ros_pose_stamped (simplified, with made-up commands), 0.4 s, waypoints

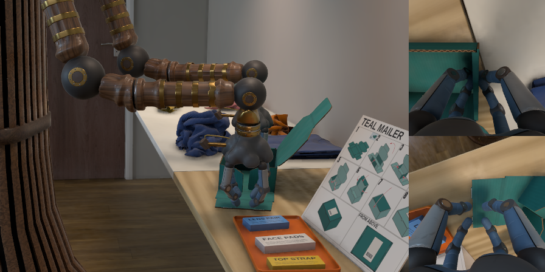R 649 -232 835, -1 19 -98, 69 71 13, 40, tips 0 -30 179, 30 0 179, 0 29 179, -30 0 179. L 638 161 835, 0 -3 -100, -72 70 -2, 10, tips 0 15 176, 14 -1 177, 2 -14 177, -13 2 176. Base. Camera 738 -1822 1323, -12 97 -20, 99 13 3
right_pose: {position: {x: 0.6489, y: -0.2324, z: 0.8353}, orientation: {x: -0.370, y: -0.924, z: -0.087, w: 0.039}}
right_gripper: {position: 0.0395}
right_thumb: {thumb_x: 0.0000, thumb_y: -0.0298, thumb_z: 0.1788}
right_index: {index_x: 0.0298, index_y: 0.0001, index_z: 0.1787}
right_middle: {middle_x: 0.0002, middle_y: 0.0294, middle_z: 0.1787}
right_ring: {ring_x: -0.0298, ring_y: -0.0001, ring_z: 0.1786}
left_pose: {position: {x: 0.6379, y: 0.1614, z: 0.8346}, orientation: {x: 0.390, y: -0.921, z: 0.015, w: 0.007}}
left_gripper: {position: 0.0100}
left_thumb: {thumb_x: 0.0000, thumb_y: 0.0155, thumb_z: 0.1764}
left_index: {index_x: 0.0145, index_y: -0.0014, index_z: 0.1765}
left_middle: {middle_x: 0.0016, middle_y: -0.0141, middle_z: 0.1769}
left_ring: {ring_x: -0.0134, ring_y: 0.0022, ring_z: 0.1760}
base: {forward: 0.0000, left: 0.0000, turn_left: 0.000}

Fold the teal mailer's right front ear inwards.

right_pose: {position: {x: 0.6279, y: -0.2128, z: 0.8465}, orientation: {x: -0.367, y: -0.917, z: -0.146, w: 0.058}}
right_gripper: {position: 0.0397}
right_thumb: {thumb_x: 0.0000, thumb_y: -0.0296, thumb_z: 0.1788}
right_index: {index_x: 0.0294, index_y: 0.0001, index_z: 0.1788}
right_middle: {middle_x: -0.0002, middle_y: 0.0292, middle_z: 0.1788}
right_ring: {ring_x: -0.0298, ring_y: -0.0001, ring_z: 0.1785}
left_pose: {position: {x: 0.6375, y: 0.1612, z: 0.8283}, orientation: {x: 0.391, y: -0.920, z: 0.015, w: 0.008}}
left_gripper: {position: 0.0000}
left_thumb: {thumb_x: 0.0040, thumb_y: -0.0044, thumb_z: 0.1634}
left_index: {index_x: -0.0103, index_y: 0.0139, index_z: 0.1592}
left_middle: {middle_x: -0.0144, middle_y: 0.0111, middle_z: 0.1589}
left_ring: {ring_x: 0.0067, ring_y: -0.0145, ring_z: 0.1621}
base: {forward: 0.0000, left: -0.0001, turn_left: 0.000}
